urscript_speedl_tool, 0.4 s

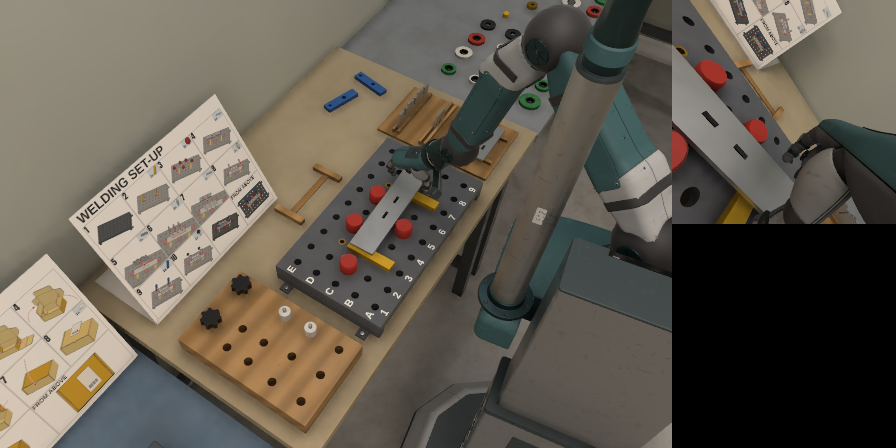R 170 1127 969, 13 97 20, -83 0 56, 47, tips 15 4 125, 15 89 126, 6 43 74. Base. Camera 2050, 0 80 60, 100 0 0

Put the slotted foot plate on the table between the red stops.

speedl(in_tool([-0.001, 0.000, 0.003, 0.00, 0.00, 0.00]), a=5)
rq_move(131)
set_thumb([0.000, 0.000, 0.000])
set_index([0.000, 0.000, 0.000])
set_middle([0.000, 0.000, 0.000])
set_base([0.000, 0.000, 0.000])
